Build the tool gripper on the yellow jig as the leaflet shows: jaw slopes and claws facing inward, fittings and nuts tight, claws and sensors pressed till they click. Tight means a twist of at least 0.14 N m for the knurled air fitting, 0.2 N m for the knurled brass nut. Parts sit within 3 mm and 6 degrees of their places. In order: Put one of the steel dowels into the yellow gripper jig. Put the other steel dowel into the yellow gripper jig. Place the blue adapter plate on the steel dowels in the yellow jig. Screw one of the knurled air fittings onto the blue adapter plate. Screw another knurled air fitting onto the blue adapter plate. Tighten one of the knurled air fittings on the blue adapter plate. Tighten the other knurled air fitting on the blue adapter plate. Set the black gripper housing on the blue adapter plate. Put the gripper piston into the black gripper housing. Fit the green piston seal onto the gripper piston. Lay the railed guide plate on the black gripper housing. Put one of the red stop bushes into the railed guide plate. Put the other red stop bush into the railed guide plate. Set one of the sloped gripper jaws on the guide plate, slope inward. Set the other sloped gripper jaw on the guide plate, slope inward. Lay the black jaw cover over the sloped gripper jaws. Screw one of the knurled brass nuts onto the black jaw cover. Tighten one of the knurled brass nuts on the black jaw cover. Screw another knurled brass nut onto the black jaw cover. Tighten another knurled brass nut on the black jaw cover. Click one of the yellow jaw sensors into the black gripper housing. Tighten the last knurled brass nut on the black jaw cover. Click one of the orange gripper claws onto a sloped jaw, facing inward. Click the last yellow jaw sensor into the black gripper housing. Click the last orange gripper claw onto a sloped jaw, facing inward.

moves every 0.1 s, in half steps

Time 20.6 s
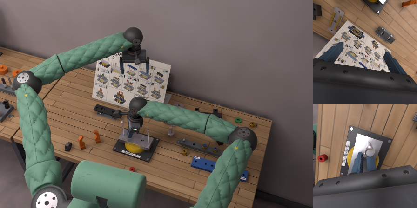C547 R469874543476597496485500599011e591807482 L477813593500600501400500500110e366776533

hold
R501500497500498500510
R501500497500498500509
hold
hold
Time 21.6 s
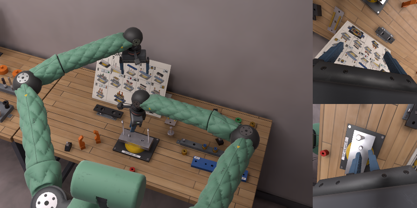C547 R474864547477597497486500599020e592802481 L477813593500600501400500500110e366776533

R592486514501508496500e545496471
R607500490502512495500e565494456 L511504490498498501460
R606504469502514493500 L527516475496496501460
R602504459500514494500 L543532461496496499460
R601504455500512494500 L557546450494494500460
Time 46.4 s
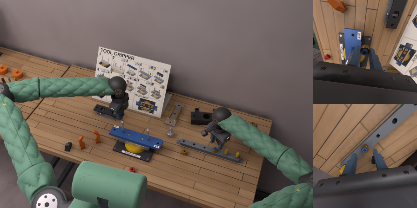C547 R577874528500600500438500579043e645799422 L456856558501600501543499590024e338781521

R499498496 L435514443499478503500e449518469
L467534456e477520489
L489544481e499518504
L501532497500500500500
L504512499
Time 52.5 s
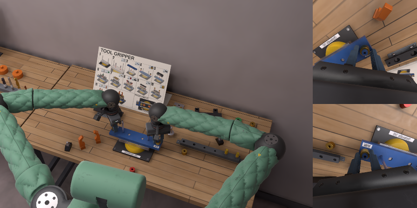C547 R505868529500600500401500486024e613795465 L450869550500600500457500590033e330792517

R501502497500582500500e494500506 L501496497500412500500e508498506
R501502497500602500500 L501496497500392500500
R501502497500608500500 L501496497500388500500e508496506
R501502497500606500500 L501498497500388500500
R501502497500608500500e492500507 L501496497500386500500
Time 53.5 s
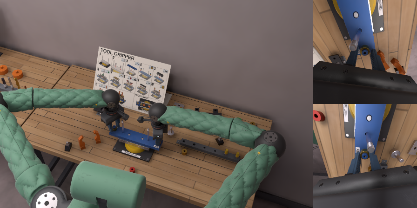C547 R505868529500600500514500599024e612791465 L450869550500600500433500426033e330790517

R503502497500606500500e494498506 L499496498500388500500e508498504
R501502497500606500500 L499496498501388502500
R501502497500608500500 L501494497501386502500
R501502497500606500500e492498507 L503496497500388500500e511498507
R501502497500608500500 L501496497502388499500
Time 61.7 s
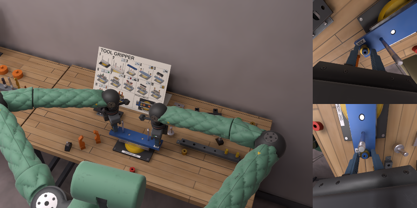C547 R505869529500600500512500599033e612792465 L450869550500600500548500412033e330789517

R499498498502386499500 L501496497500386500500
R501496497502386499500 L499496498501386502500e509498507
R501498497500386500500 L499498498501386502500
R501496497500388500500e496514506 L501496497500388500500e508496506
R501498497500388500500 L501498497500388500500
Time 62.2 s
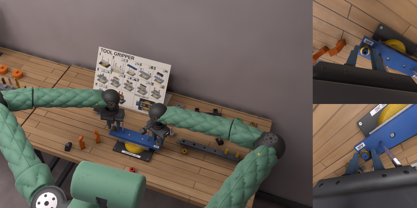C547 R505869529500600500420500560033e613794465 L450869550500600500600500497033e330788517

R501496497500388500500 L501496497500388500500e511496507
R501498497500388500500 L503496497500386500500
R501496497500386500500e496510506 L501496497500386500500e511498507
R501496497500386500500 L501498497500386500500
R501496497502388499500 L501496497500388500500e511498507
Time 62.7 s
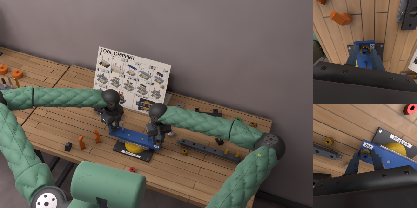C547 R505868529500600500407500463033e613796465 L450869550500600500554500584033e331787517

R501498497502394499500 L501496496500394500500
R501496497500434500500 L501496497500434500500
R501498497500474500500 L501496497500474500500
hold
R501498497500500500467 L501496497500500500467
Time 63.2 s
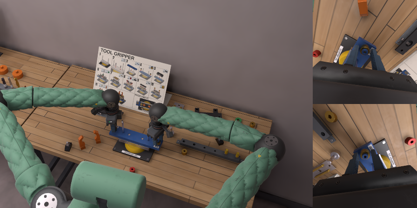C547 R505869529500600500437500422033e613797465 L450869550500600500506500600033e331787517

L501498497
hold
hold
R499498496500508500500 L501498497501508502500
R499498496500546500500e494498506 L501498497501546502500e512500509
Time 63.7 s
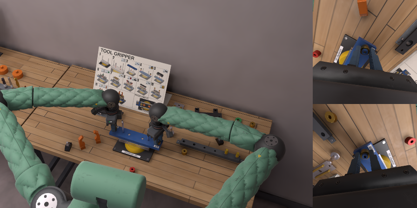C547 R505869529500600500436500423024e613797465 L450869550500600500508500600024e331787517

R501498497500588500500 L501498497500588500500
R501498497500610500500 L501498497500610500500e509506507
R501498497500614500500 L501498497500614500500
R501498497500612500500e494498506 L501498497500612500500e504504505
R501498497500614500500 L501496497500614500500
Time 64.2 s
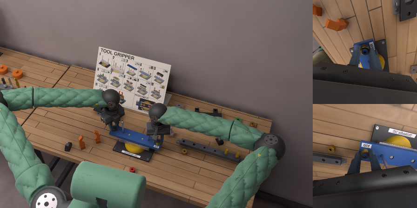C547 R505869529500600500400500504024e613795465 L450869550500600500584500554024e331788517

R501498497500614500500 L501498497500614500500e506504506
R501498497500610500500 L501498497500610500500
R501498497500612500500e493496505 L501496497500612500500e505508507
R501498497500616500500 L501496497500616500500
R501498497500614500500 L501496497500614500500e506504506
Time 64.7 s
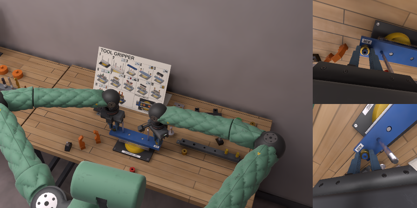C547 R505869529500600500453500588024e612793465 L450869550500600500589500455024e331789517

R501498497500614500500 L501496496500614500500
R503498497500614500500e493496505 L501496496500612500500e506504506
R501498497500614500500 L499496498500614500500
R501498497500612500500 L499496498500614500500e504504505
R501498497500612500500 L499496498500612500500
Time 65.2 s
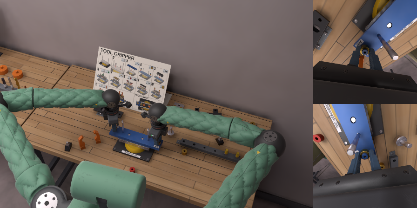C547 R505869529500600500553500585024e612791465 L450869550500600500506500400024e330790517

R501498496500612500500e493496505 L499496498500610500500e506504506
R501496496500612500500 L499496498500612500500
R501496496500614500500 L501496497500614500500e509504507
R501496497500614500500 L501496497500614500500
R501496496500612500500e493494505 L501496497502612499500e509504507
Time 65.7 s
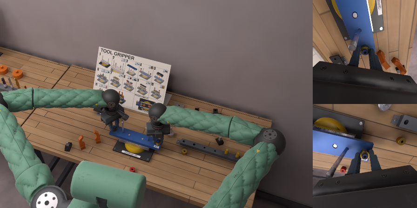C547 R505869529500600500600500499024e611788465 L450869550500600500418500443024e330790517

R501496496500612500500 L499496498502614499500
R501496496500612500500e491492505 L499496498500614500500
R501496496501612502500 L501496497500612500500e506504506
R501496496500614500500 L501496497500612500500
R501496497500612500500 L501496497500610500500e509504507
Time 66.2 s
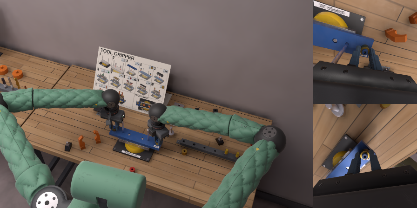C547 R505869529500600500550500413024e610784465 L450869550500600500409500542024e330791517

R499496498500612500500 L501496496500612500500
R501496497500606500500e491492505 L501496496502606499500e509504507
R501496497501568502500 L501496497500568500500
hold
hold
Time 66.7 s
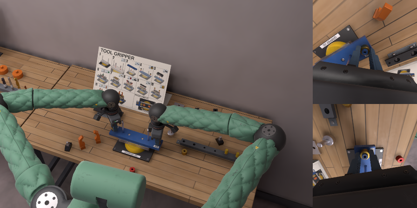C547 R505869529500600500481500402024e610781465 L450869550500600500458500591024e330791517

R501496497500500500500
R499496498500500500510
R499496498500500500509
hold
hold
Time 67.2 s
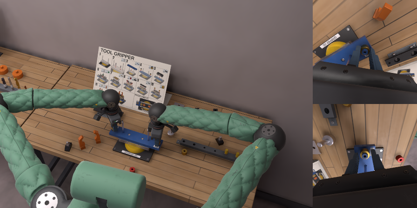C547 R505869529500600500481500402033e609781465 L450869550500600500458500591024e330791517

R503498497500492500500 L501496497500502500510
R503498497500454500500 L501496497500502500509
R501498497500412500500
R501498497500394500500e498520507
R499498498500388500500
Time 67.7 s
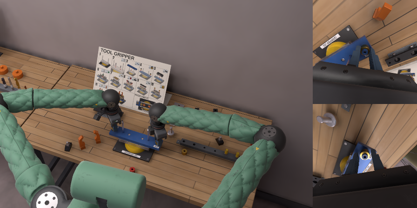C547 R505869529500600500543499410033e610783465 L450869550500600500459500591024e330791517

R499496498503386501500
R501498496503388501500 L501496497500492500500
R503498497500386500500e499518504 L501496497500454500500
R501498497500388500500 L501498497500414500500
R499496498500386500500 L499498498500394500500e508500506
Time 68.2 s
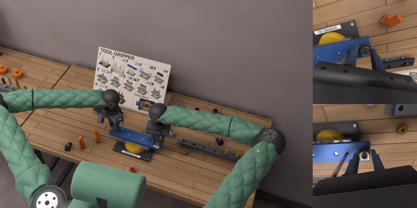C547 R505869529500600500600500490033e611787465 L450869550500600500426501567033e330792517

R499496496502386499500 L501496497500390500500
R501496497502386499500e499516504 L501494497500388500500
R501498497500388500500 L501498496501390502500
R501498497500388500500 L501498496501390502500e509500507
R501498497500388500500 L501498497500390500500
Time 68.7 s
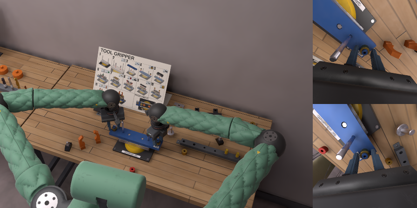C547 R505869529500600500559500581033e612790465 L450869550500600500404500472033e330791517

R501496497500386500500e498516505 L501496497502388499500e508496506
R501498497500388500500 L501496497500390500500
R501498497500386500500 L501496497500388500500e511496507
R501498497500386500500e498516505 L499498498500388500500
R501496497500388500500 L501496497502392499500
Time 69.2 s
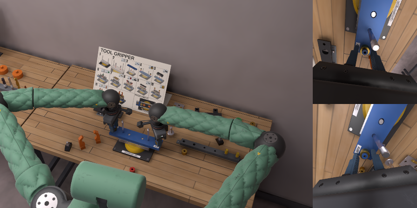C547 R505869529500600500461500592033e612793465 L450869550500600500472500404033e330789517

R501496497500386500500 L501496497500390500500
R501498497500386500500e498514505 L501498496500388500500e511502507
R501498497500388500500 L501496497500390500500
R501496497500390500500 L501494497500392500500e508498506
R501498497500388500500 L499496498500390500500
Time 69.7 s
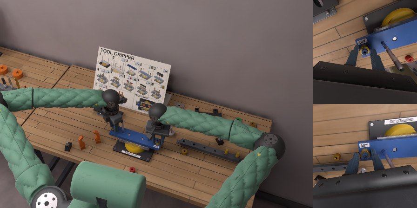C547 R505869529500600500401500514033e613795465 L450869550500600500566500425033e330789517

R501498497500386500500e498512505 L501496497500388500500e511498507
R501498497500384500500 L501498497500396500467
R499496498500386500500 L501498497501434502500
R499498498500396500500e496512506
R501496497500432500500 L501496497500496500500
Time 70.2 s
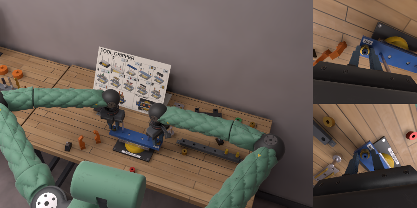C547 R505869529500600500434500425033e613797465 L450869550500600500597500476024e331789517

hold
hold
R501498497502500499467
hold
hold
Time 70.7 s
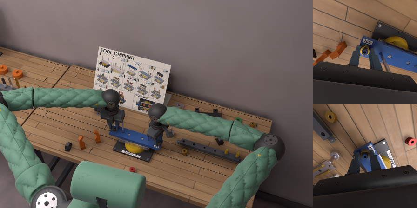C547 R505869529501600500437501422024e613796465 L450869550500600500597500476024e330789517

hold
R501496497501508502500
R501496497501546502500
R501496497500588500500
R501496497498608501500e492500507
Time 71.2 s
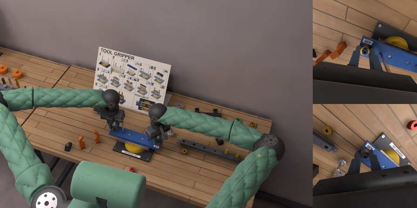C547 R505869529500600500411501454024e613797465 L450869550500600500597500476024e330789517

R501496497500614500500 L501496497500506500500
R501496497500614500500 L501496497500538500500
R501496497501614502500e495500504 L501496497502572499500e508504506
R501496497501612502500 L501496497502588499500
R501496497500612500500 L501496497500592500500
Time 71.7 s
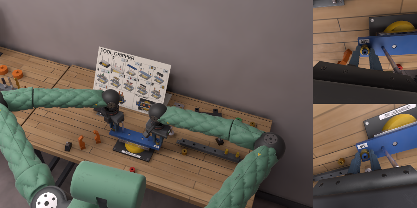C547 R505869529500600500416500554024e613795465 L450869550500600500573500431024e330789517

R501496497500614500500e493498505 L499496498500594500500e506504506
R501496497500612500500 L499496498500592500500
R501496497500612500500 L501496497500592500500
R501496497500614500500e495496504 L501496496501594502500e509504507
R503496497500614500500 L501496496500594500500
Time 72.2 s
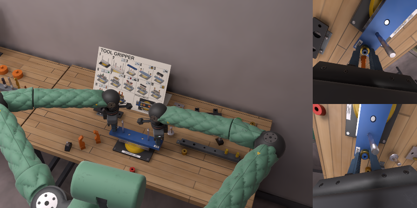C547 R505869529500600500502500600024e612792465 L450869550500600500496500400024e330790517

R502496495500614500500 L501496497500592500500e506502506
R501496496500614500500 L499496498500590500500
R501496497500612500500 L499496498501584502500
R501496497500614500500e491494505 L501496496500576500500e509504507
R501496497500612500500 L501496496500570500500
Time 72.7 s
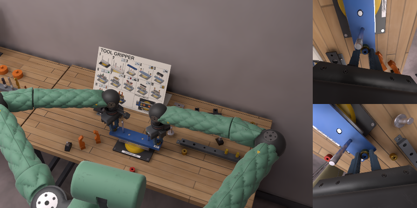C547 R505869529500600500587500549024e612790465 L450869550500600500429500429024e330790517

R501496497500614500500 L501496496500566500500
R501496496500614500500e490496508 L501496496500562500500
R501496496500614500500 L501496496500558500500
R501496496500614500500 L501498496500552500500
R501496496500612500500e493494505 L501498496501530502500
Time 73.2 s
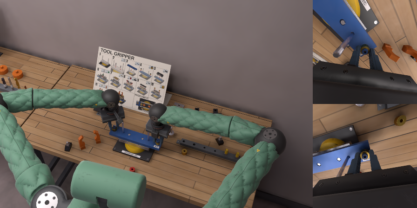C547 R505869529500600500586500449024e611787465 L450869550501600500404501472024e330791517

R501496496500612500500 L501498496501512502500e509498507
R499496496500614500500
R499496496500614500500
R499496496501610502500e491492505
R499496498501604502500
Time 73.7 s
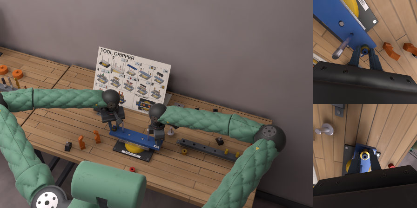C547 R505869529500600500501500400024e610783465 L450869550500600501403500475024e330791517

R499496498500568500500
R499496498500526500500
hold
hold
R499496498501498502510 L501498496498502501510
R499496498501498502509 L501498496498502501509
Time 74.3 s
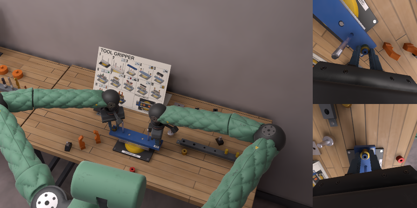C547 R505869529500600500481500402024e610781465 L450869550500600500403500475024e330791517

L501498496500500500500
R501496497500500500500
R501496497500492500500 L501492497
R501498497500454500500 L502468499
R503498497500414500500 L503444503500498500500
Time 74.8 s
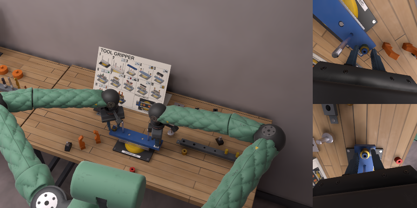C547 R505869529500600500494500400033e610782465 L450867550500600500403500475033e330790517

R503498497500394500500e501520504 L506442528500486500500
R501496497500388500500 L508456557500472500500e529484517
R499498498500388500500 L509480578500464500500e538488524
R499498498500388500500 L511494583500462500500e542494528
R501498497502390499500 L511502583500462500500e547498530
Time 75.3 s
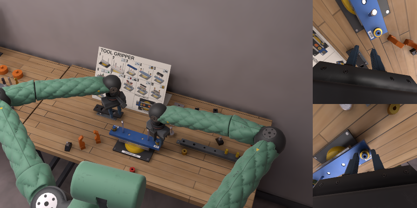C547 R505869529500600500581500442033e611786465 L452859566500600500412500452033e335786520

R501496497503390501500 L510502581500460500500
R501496496500388500500 L511500583503460501500
R501498496500388500500e496522508 L511500579503462501500
R499498498500390500500 L508500565502468499500
R501496497500390500500 L507500549502476499500
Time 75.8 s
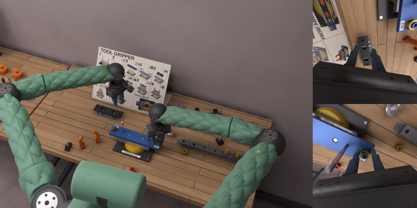C547 R505869529500600500592500538033e612789465 L454860587500600499433499426033e344786526

R501496497500390500500e498518505 L503498527502488499500
R501496497501390502500
R501498496500388500500
R501498496500388500500e498516505
R501498497500388500500
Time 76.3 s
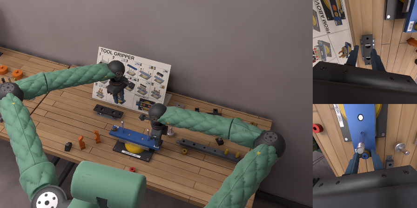C547 R505869528500600500516500599033e612792465 L454860591500600500437500422033e346786526

R502496499500390500500
R501498497500388500500e498516505
R501496497500396500500
R501496497500436500500
R499498498501474502500
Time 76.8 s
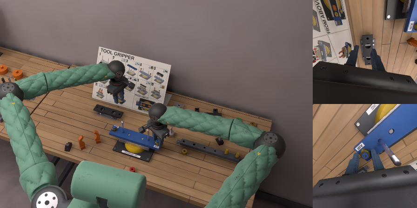C547 R505869529500600500434500575033e613794465 L454860591500600500437500422033e346786526

L501496497
R501498497500500500467
hold
hold
hold
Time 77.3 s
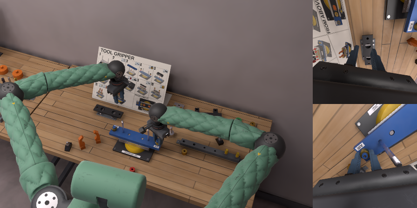C547 R505869529500600500432500574024e613794465 L454860591500600500437500422033e346786526

R501498497500508500500
R501498497500540500500
R501498497500574500500e492500507
R501498497500594500500
R501498497500598500500
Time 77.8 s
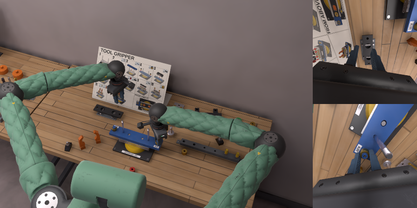C547 R505869529500600500471500596024e612793465 L454860591500600500437500422033e346786526

R501498497500598500500
R501498497500598500500e493494505
R501498497500598500500
R501498497500596500500
R501498497500598500500
